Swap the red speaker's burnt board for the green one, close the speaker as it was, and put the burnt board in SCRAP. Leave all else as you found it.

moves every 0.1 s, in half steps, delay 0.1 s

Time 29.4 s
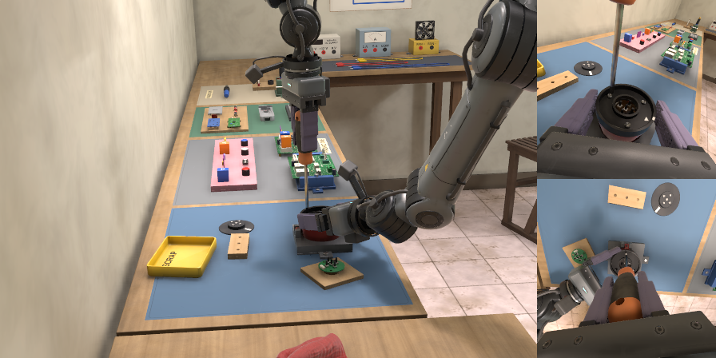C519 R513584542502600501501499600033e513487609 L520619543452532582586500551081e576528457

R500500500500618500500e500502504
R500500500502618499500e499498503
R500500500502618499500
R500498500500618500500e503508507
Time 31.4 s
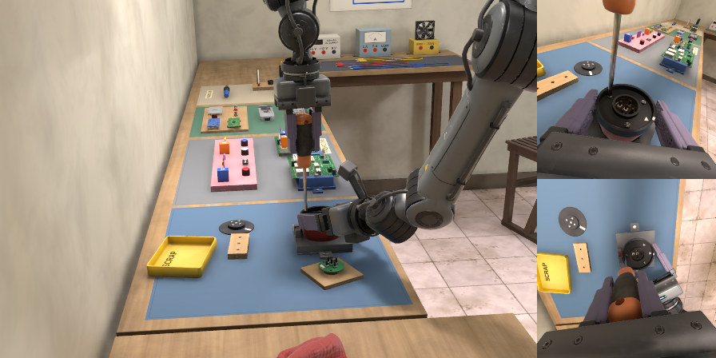C519 R512586542502600499593499537033e511481607 L520619543452532582586499551081e576528457

R504506499500378500500
R504506500500380500500
R504506500500380500500e495458470
R503506501499378498500
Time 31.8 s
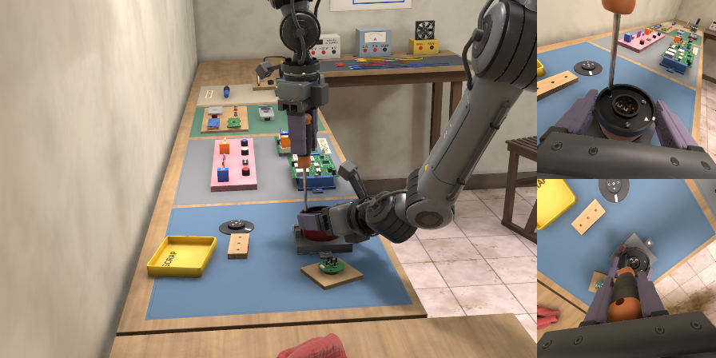C519 R513586542501600501519499598033e510473601 L520619543452532582586499551081e576528457

R503506503499378498500
R505506502500380500500e500484485
R505506502500380500500e502498493
R503506503500380500500e500500496
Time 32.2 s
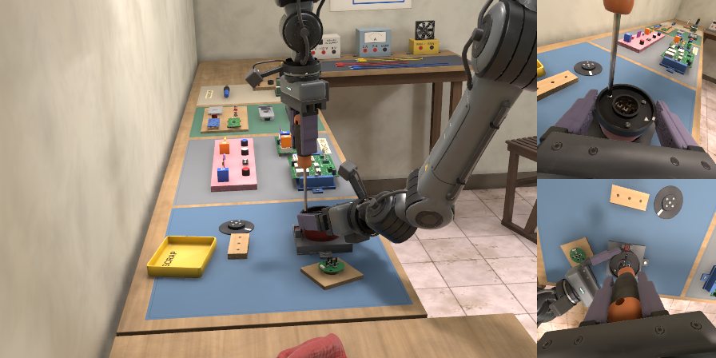C519 R513586542500600501444499583033e510468597 L520619543452532582586500551081e576528457

R501506504501380497500e500496496
R501506504501378497500e500498496
R503506503500378500500e500496496
R503506503500380500500e500498496
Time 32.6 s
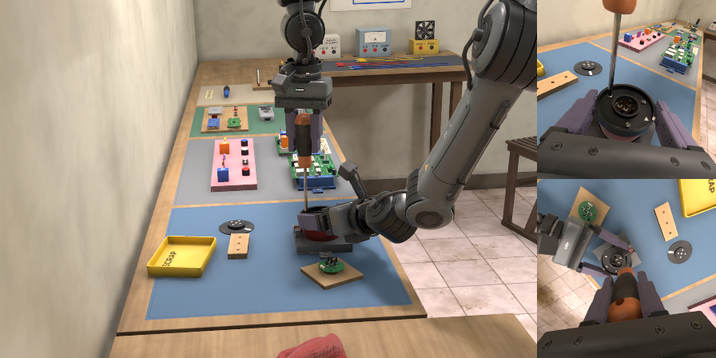C519 R513585542500600501400500508033e509467597 L520619543452532582586500551081e576528457

R501506504500380500500e500500496
R501504504502388499500e500494496
R501498504500428500500e499496503
R501490502500482500500e498506511
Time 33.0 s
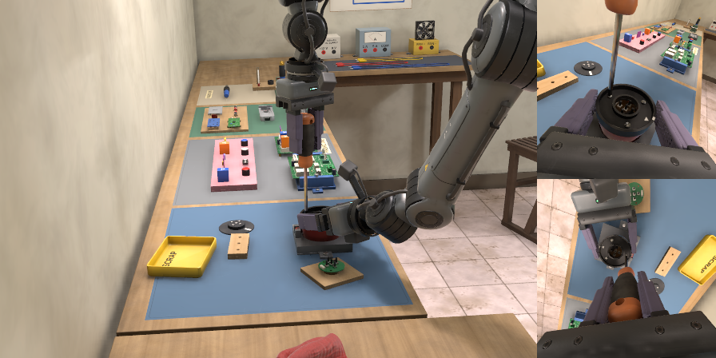C519 R513585542499600500426499432033e509466597 L520619543452532582586500551081e576528457

R500488500502544499500e499524526
R499494498502592499500
R500498500500614500500
R500500500500618500500
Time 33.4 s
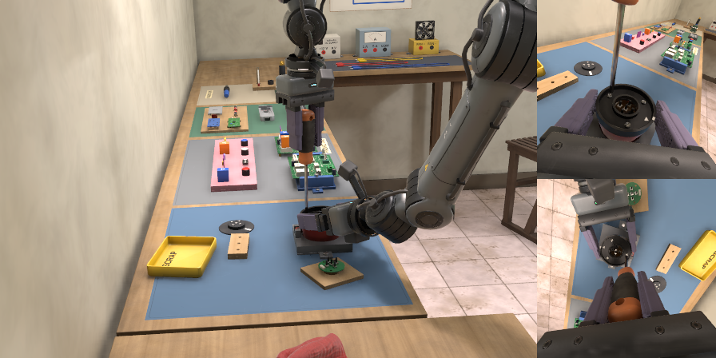C519 R513584542499600501402500479033e510473602 L520619543452532582586500551081e576528457

R500500500500618500500
R499500498500618500500e507530512
R500500500500618500500
R499500498501618502500
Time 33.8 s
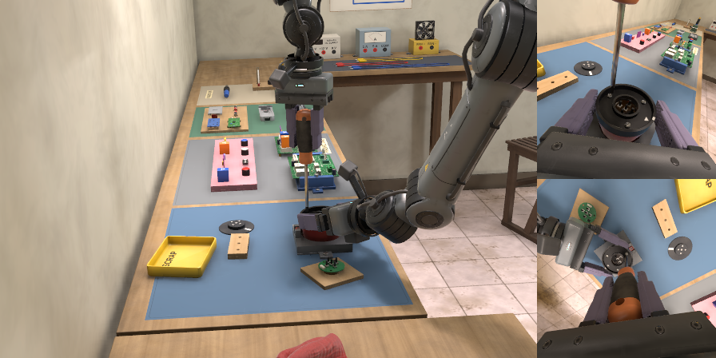C519 R513584542501600501416500555033e511480606 L520619543452532582586500551081e576528457

R500500500502618499500
R498500501500618500500
R498500501500618500500e503512507
R500500500500618500500e501504502
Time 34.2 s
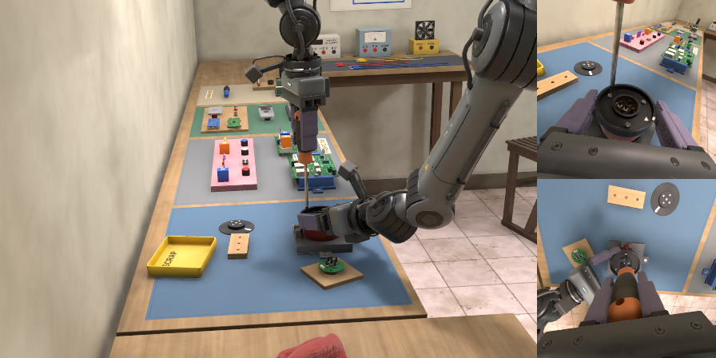C519 R513584542502600501491499600033e513486609 L520619543452532582586500551081e576528457

R499498498500618500500e499500503
R500500500502618499500
R500500500502618499500e505512507
R501500502500618500500e500500504
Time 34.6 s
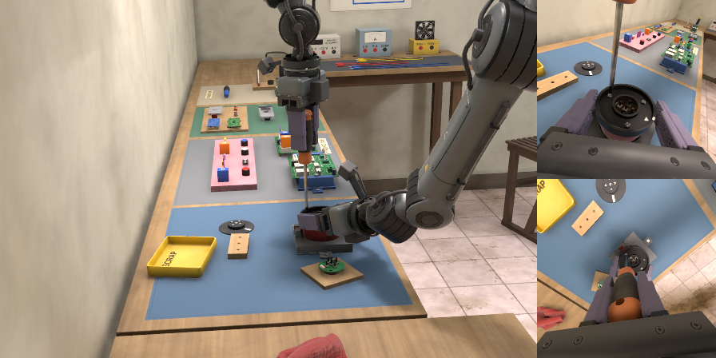C519 R513584542502600500572499570033e514488610 L520619543452532582586500551081e576528457

R499500503501616502500
R500500500500618500500e504510505
R503500501500618500500e501504504
R498498501500618500500e501502502
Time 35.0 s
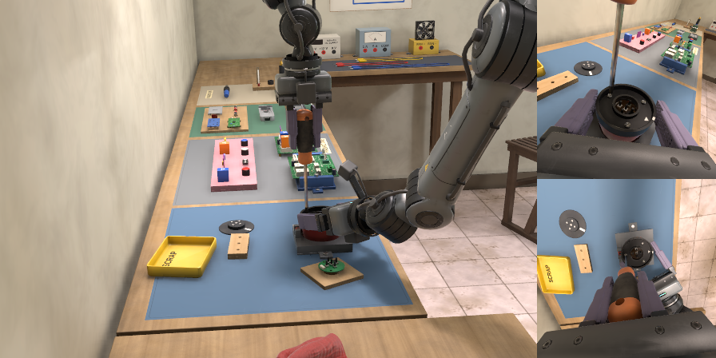C519 R513584542500600499597499477033e514489611 L520619543452532582586500551081e576528457

R500500500500618500500e503506503
R500500500500610500500
R500500500500568500500
R500500500500524500500
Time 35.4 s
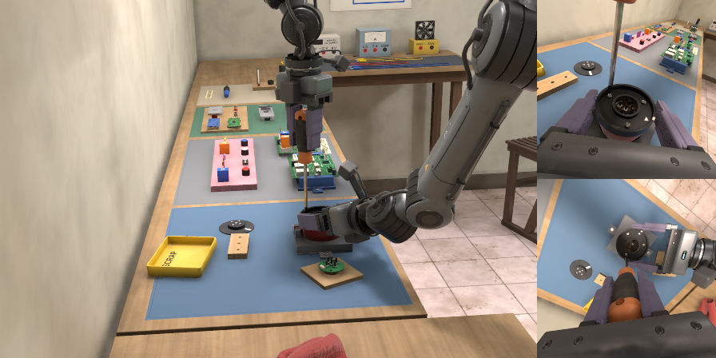C519 R513584542500600499559499419033e515492612 L520619543452532582586500551081e576528457

R500500500500504500500
hold
R500500500
R500510500
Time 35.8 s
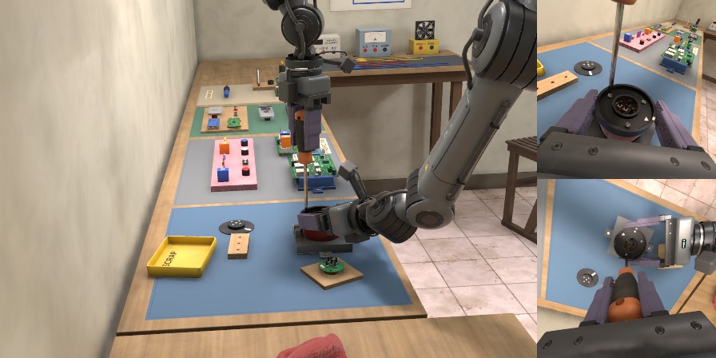C519 R513584542499600499555499417033e515492612 L520619543452532582586500551081e576528457

R500518500500492500500
R500512500500450500500
R500506500499406498500e486472492
R500506500498386501500
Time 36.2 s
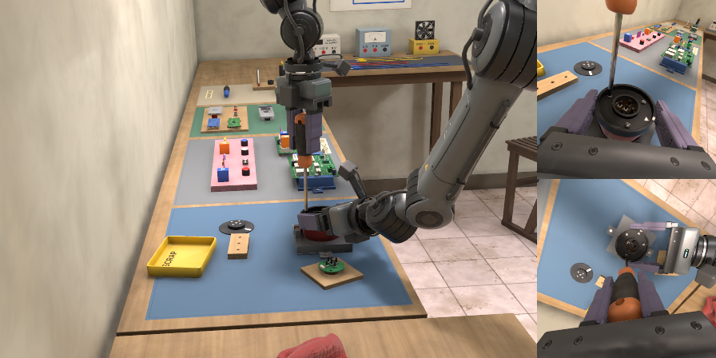C519 R513585542501600499581499442033e514490611 L520619543452532582586499551081e576528457

R502506499498380501500
R502506499498380501500e486464482
R502506499500380500500
R504506499500380500500
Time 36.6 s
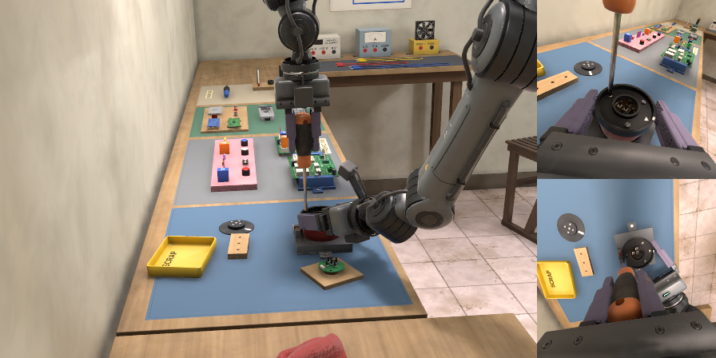C519 R512585542502600500593498537033e511482607 L520619543452532582586499551081e576528457

R504506500498382501500
R504506500498380501500e492460473
R503506501500380500500
R503506501500380500500
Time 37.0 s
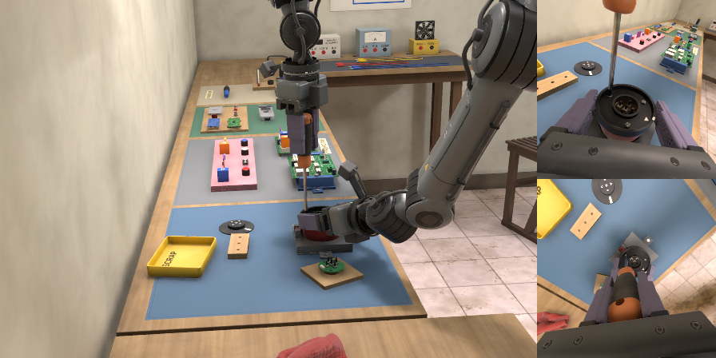C519 R513585542502600500539499592033e510473602 L520619543452532582586499551081e576528457

R503506501500382500500
R503506501500380500500e501478474
R503506501500380500500e501494487
R503506503500380500500e501504497
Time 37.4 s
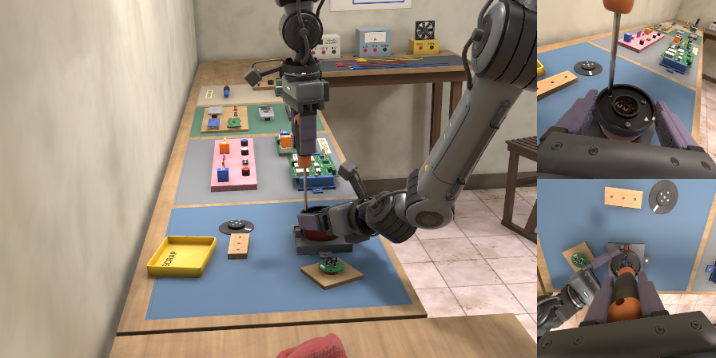C519 R513585542501600501453499588033e509468597 L520619543452532582586500551081e576528457

R503506503500380500500e501504497
R503506503500380500500e500498496
R501506504500380500500e500502496
R501506502500380500500e500496496
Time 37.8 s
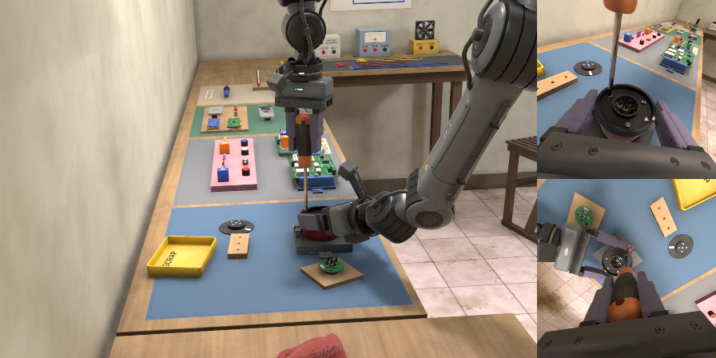C519 R513585542499600501402499519033e509467597 L520619543452532582586500551081e576528457

R501506504500380500500e500496496
R501506502500380500500e500494496
R501506502500390500500e500492496
R501498502500430500500e499494498
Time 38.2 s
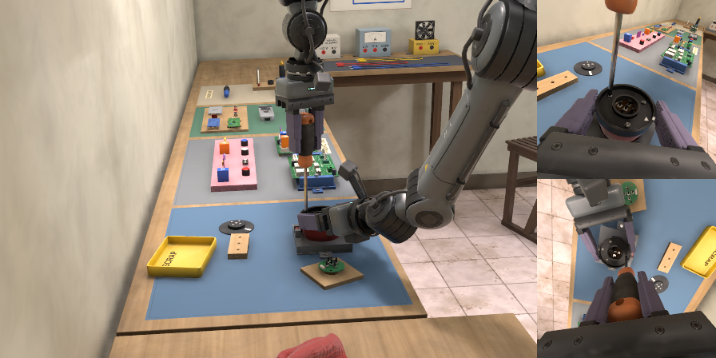C519 R513585542499600500422499437033e509465596 L520619543452532582586499551081e576528457

R501490502500482500500e498506516
R500488500500546500500e498528529
R500494500500594500500
R502500499502614499500
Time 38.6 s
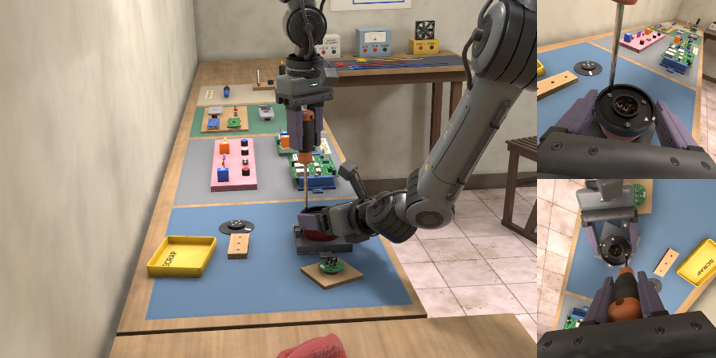C519 R513584542499600500409499459033e509470601 L520619543452532582586500551081e576528457

R500500500502616499500
R499500498501618502500
R500500500501618502500e507532512
R500500500500618500500
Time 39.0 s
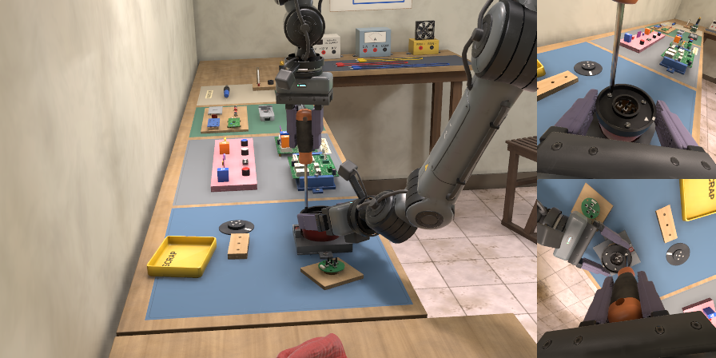C519 R513584542500600502411499545033e511478605 L520619543452532582586500551081e576528457

R499500498500618500500e507528512
R500500500500618500500
R498500501500618500500
R498500501502618499500e506516510
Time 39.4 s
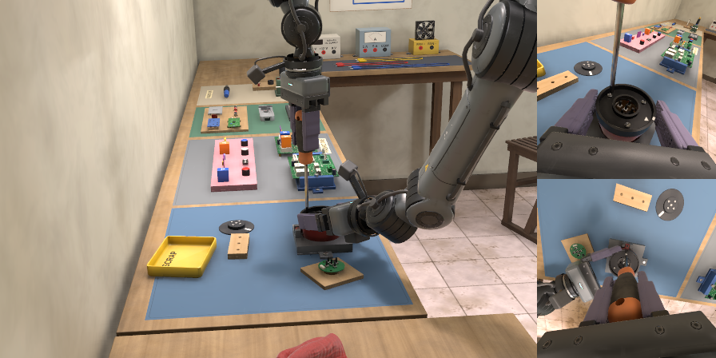C519 R513584542501600501479499598033e512485608 L520619543452532582586500551081e576528457

R499500498502618499500e504510505
R499500498500618500500e502504506
R501500502500618500500e504510509
R498498501501616502500e501504508
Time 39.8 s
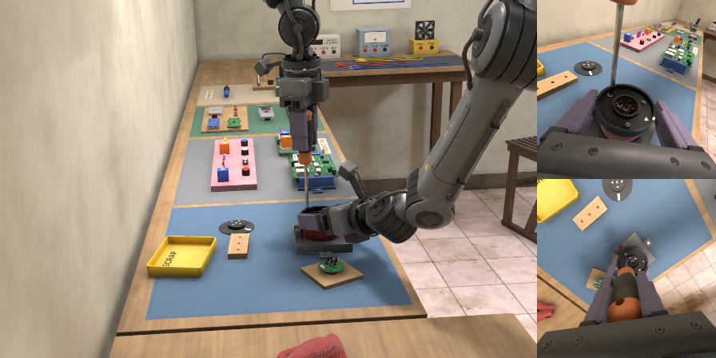C519 R513584542502600500572499570033e513487610 L520619543452532582586500551081e576528457

R500500500500618500500e502508506
R500500500500618500500e503508507
R501500502500618500500e503508507
R500500500500618500500e502506506
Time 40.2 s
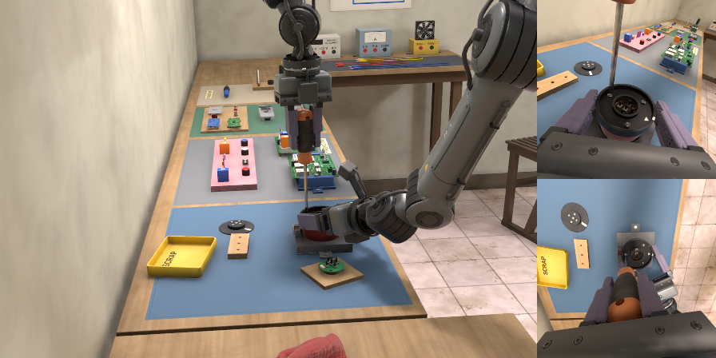C519 R513584542501600499600499499033e514489611 L520619543452532582586500551081e576528457

R500500500500618500500e503506503
R500500500500618500500
R500500500499610498500e503506501
R501510502500568500500
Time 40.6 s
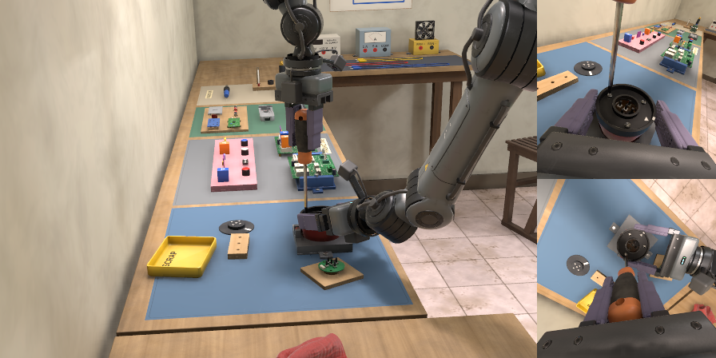C519 R513584542500600498559499419033e515491612 L520619543452532582586500551081e576528457

R500514500500516500500
R502512499500454500500
R500506500500406500500e487472488
R500506500500386500500
